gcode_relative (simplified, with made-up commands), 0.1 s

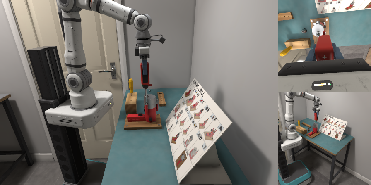R 454 1 329, 0 0 -100, 26 -97 0, 42. Camera 667 -790 564, -28 88 -39, 96 28 -5

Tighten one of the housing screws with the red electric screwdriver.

G91 G1 X0.0 Y0.0 Z0.0 A0.0 B0.0 C0.0 S28.2
